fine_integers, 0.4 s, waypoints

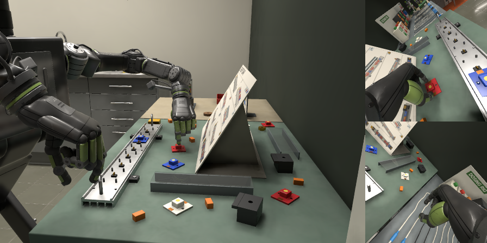R 420 -222 151, 0 -1 -100, 88 47 0, 15, tips 15 26 124, 15 68 125, 6 44 75, -10 40 66, -21 39 60. L 388 302 38, -1 -1 -100, -45 89 -1, 16, tips 15 -25 124, 15 -68 125, 7 -44 74, -10 -40 66, -22 -39 59. Base. Camera 729 -573 368, -33 90 -28, 94 35 0
41994,-22203,15105,16171,26878,-74,1535,1466,2557,12435,1507,6811,12540,619,4374,7484,-1027,3979,6639,-2144,3861,5951,38761,30227,3779,7262,-30476,120,1577,1509,-2529,12423,1521,-6817,12528,669,-4395,7387,-1004,-4011,6612,-2165,-3884,5936,0,0,0

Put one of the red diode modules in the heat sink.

41985,-22242,15128,16165,26855,-59,1515,1488,2503,12453,1529,6797,12574,634,4340,7497,-1040,3995,6589,-2109,3905,5890,38831,30039,1979,7244,-30507,119,1625,1521,-2509,12426,1602,-6727,12527,665,-4404,7408,-1007,-4015,6630,-2079,-3918,5942,0,0,0
